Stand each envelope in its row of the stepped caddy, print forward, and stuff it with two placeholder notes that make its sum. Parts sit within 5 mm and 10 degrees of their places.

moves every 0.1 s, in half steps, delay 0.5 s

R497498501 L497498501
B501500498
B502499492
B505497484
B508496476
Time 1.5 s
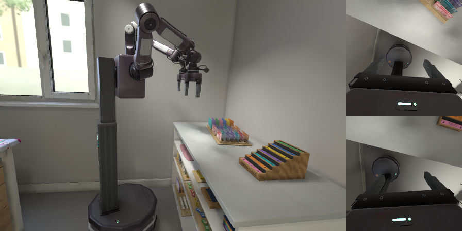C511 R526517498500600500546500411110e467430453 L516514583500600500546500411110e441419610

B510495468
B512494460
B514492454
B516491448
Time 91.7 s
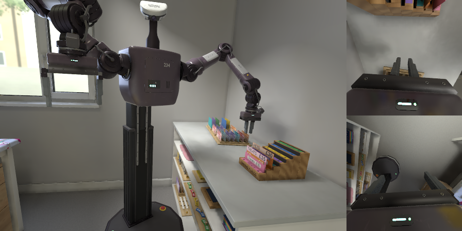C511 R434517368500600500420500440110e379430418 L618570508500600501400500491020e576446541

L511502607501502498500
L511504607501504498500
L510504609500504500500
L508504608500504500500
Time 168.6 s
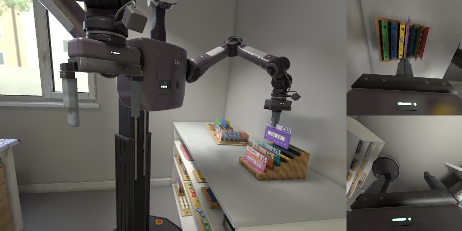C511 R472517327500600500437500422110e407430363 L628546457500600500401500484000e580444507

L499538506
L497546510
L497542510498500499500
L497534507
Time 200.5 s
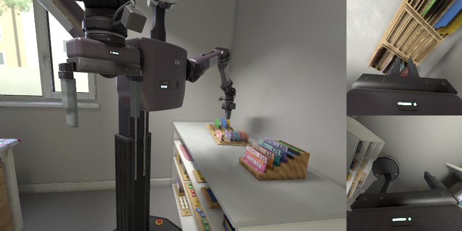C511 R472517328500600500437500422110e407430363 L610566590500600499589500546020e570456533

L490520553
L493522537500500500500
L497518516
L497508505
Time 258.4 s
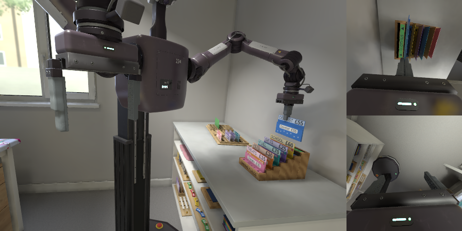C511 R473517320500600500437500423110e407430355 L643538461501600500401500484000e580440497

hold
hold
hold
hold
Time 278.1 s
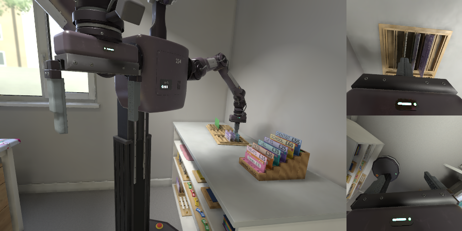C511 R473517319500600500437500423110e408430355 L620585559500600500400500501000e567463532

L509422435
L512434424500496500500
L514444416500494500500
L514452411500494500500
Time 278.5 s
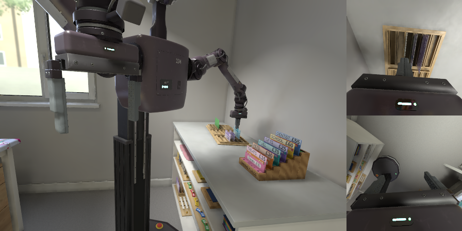C511 R473517319500600500437500423110e408430355 L620575558500600500400500501000e565455531

L514458407499494502500
L517462406
L517464406498496499500
L514462407e509486476
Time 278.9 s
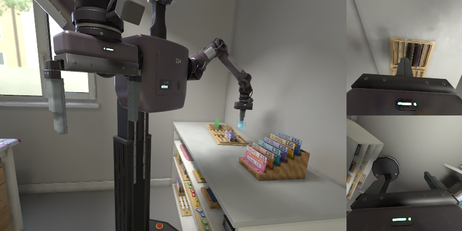C511 R473517319500600500437500423110e408430355 L623556542500600500400500499000e560440525

L514462407500496500500e515486469
L515464405500496500500e519490469
L516464403500494500500e522492468
L517464406e522492464
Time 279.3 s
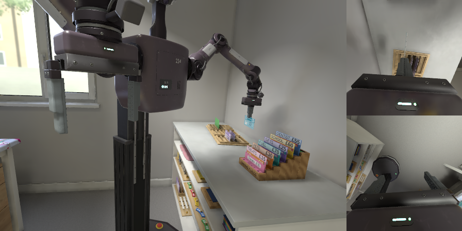C511 R473517319500600500437500423110e408430355 L627547521500600500400500495000e561437521

L516464408498496499500e522492459
L515464405498496499500e526500464
L516468403500494500500e533508463
L517474406500492500500e538512458
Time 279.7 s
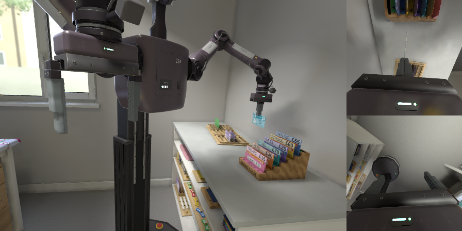C511 R473517319500600500437500423110e408430355 L631540500500600500400500492000e564434515

L517488406e539516452
L514504411498498499500e539522452
L510524434e536528466
L506534461e529526476
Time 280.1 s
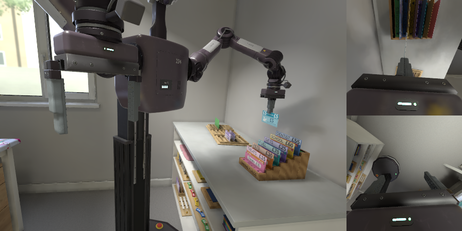C511 R473517319500600500437500423110e407430355 L635532479500600500401500488000e570433506

L501532485
L499522497
hold
L497500501
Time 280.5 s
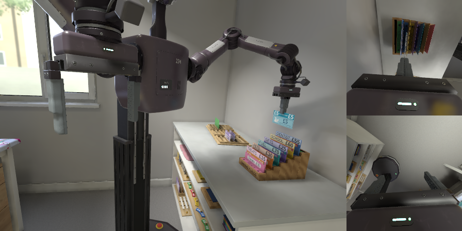C511 R473517319500600500437500423110e407430355 L639530461500600501401500485000e576436499

hold
hold
L501514503
L503528504499498502500
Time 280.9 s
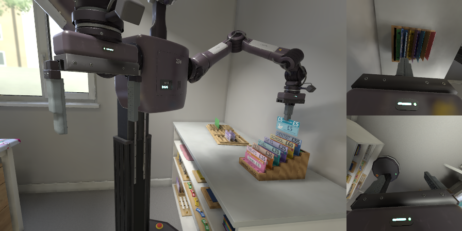C511 R473517319500600500437500423110e407430355 L640538456500600500401500485000e580440496

L505538504
L505540503
L507532503
L510520503
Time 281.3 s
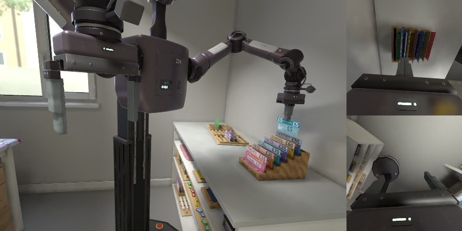C511 R473517319500600500437500423110e407430355 L640538455501600500401501485000e581441496

L508512502
L505510503
L502514501
L500518500
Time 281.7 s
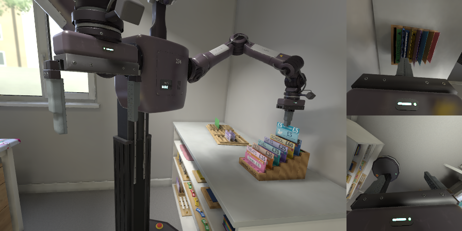C511 R473517319500600500437500423110e407430355 L641545456500600500401500484000e583444495

L497520501
L495520502
L497514501
L497508501
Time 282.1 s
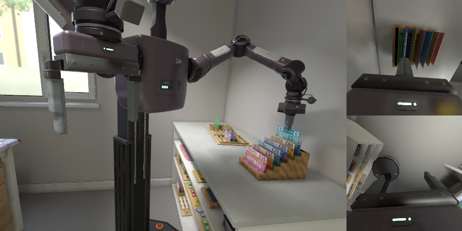C511 R473517319500600500437500423110e407430355 L644550456500600500401500484000e585447494

hold
hold
hold
hold
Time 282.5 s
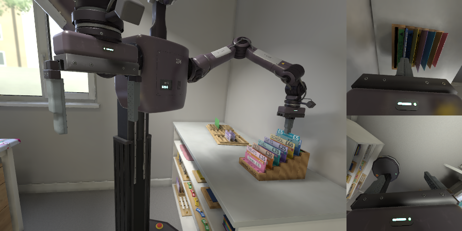C511 R473517319500600500437500423110e407430355 L644554456500600500401500484000e586449493

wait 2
L498498504
hold
L497498501
hold
L497498501500500500520
hold
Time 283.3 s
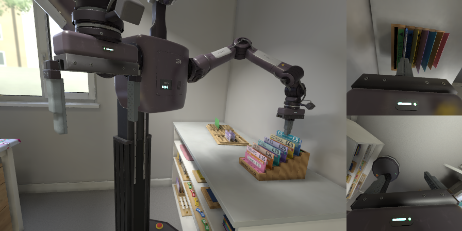C511 R473517319500600500437500423110e407430355 L644555456500600500401500484000e586449494

hold
hold
hold
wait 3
L497488507
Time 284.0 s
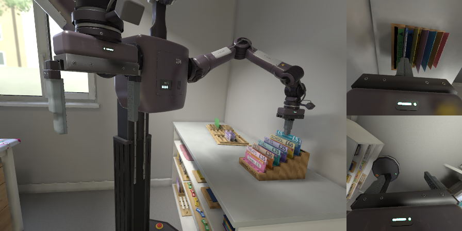C511 R473517319500600500437500423110e407430355 L644555456500600500401500484000e586449494

L493480519
L489480537
L486484553500502500500
L489490550500508500500
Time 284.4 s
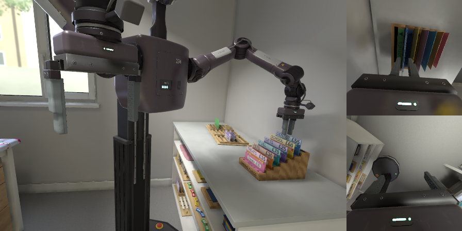C511 R473517319500600500437500423110e407430355 L644555456500600500401500484020e586449494

L491496538500516500500
L493500528502526501500
L494500526502534501500
L493500528500538500500
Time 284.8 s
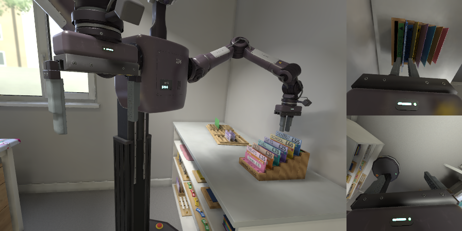C511 R473517319500600500437500423110e407430355 L642552462500600500401500484020e584448498

L490500531500538500500
L489500537500536500500
L490500540501536498500
L489502541500538500500
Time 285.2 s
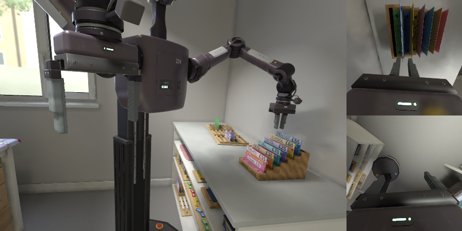C511 R473517319500600500437500423110e407430355 L641551470499600500400499500020e581446503

L490504544500538500500
L487506549500538500500
L487506556500538500500
L486504557500536500500
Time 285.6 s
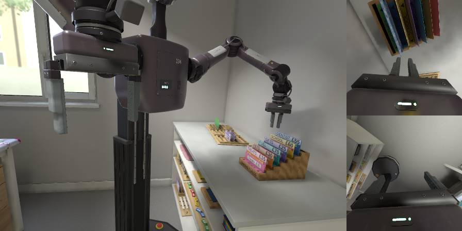C511 R473517319500600500437500423110e407430355 L639552477499600500404499528020e579445506

L487504556500536500500e486486506
L487506556500538500500
L487506556500538500500
L487506556500538500500
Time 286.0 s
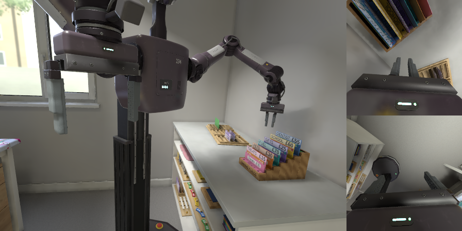C511 R473517319500600500437500423110e407430355 L637553487499600500416499555020e576443510

L487504556501538498500
L487504556501538498500
L487506556500538500500
L487506556500536500500
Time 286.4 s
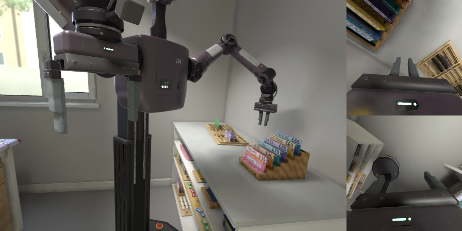C511 R473517319500600500437500423110e407430355 L634555500499600500435499576020e572440512

L487506556500536500500
L487506556500538500500
L487506556500538500500
L485504555500538500500
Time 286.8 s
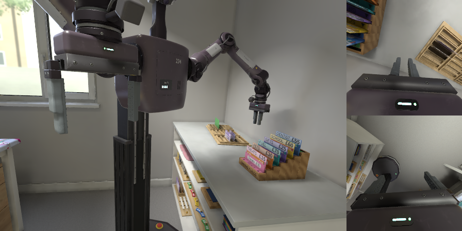C511 R473517319500600500437500423110e407430355 L631556512500600501460499592020e570438514

L485504555500538500500
L487506556501536498500
L487506556501536498500
L487506556500538500500
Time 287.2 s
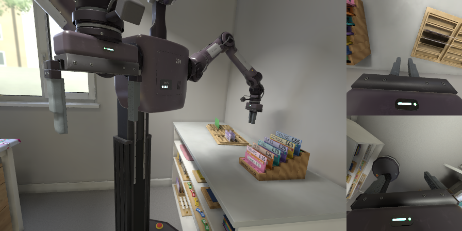C511 R473517319500600500437500423110e407430355 L629558526500600500491500600020e569438514

L485506555500538500500
L487506556500538500500
L487506556500538500500
L487506556500536500500
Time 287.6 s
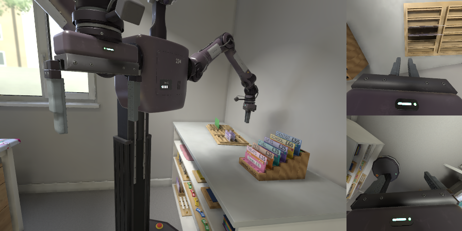C511 R473517319500600500437500423110e408430355 L626560538500600501520499598020e569439515

L487504556500536500500
L485504555500538500500
L485506555500538500500
L487506554501538498500
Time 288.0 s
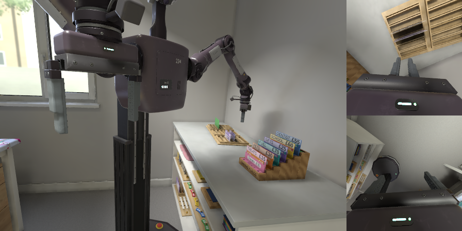C511 R473517319500600500437500423110e408430355 L623562551500600500548500588020e570442516

L486506553501536498500
L487504549500536500500
L487504545500538500500
L489504541500538500500
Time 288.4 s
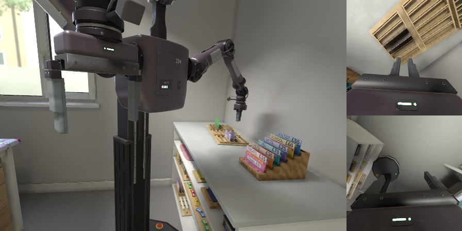C511 R473517319500600500437500423110e408430355 L621563561500600500568500573020e571445518

L491504538500536500500
L491504533500536500500
L491504529500538500500
L491504527501538498500
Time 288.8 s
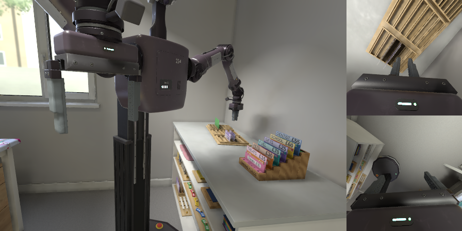C511 R473517319500600500437500423110e408430355 L619565573500600500586500550020e572450521

L491504527501534498500
L491504529500526500500
L490506535500516500500
L489514546500508500500
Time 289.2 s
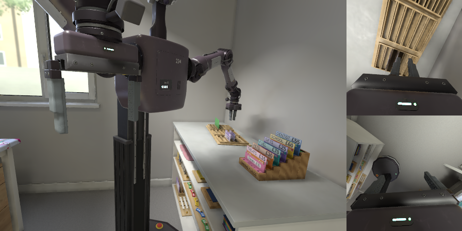C511 R473517319500600500437500423110e408430355 L617566581500600500597500524020e573456524

L486520551
L489520537
L493516519
L497508507
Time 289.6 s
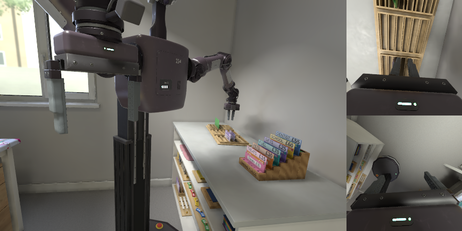C511 R473517319500600500437500423110e408430355 L615567587500600500600500501020e572461527

hold
hold
hold
B499501500
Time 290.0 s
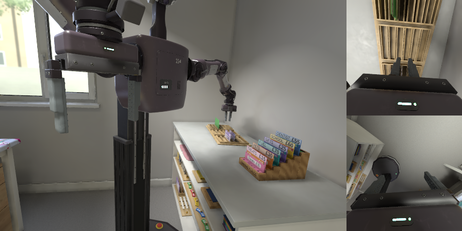C511 R473517320500600500437500423110e408430355 L613572596500600500600500499020e569472533

B494505500
B483514500
B471524500
B462531501
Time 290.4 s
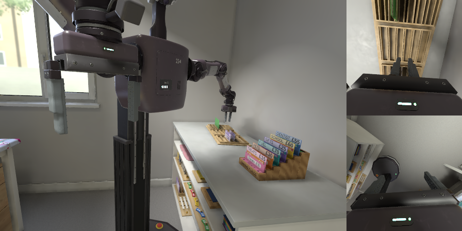C511 R473517319500600500437500423110e408430355 L613573596500600500600500499020e569474534

B457535501
B457535501
B461532500
B468526500
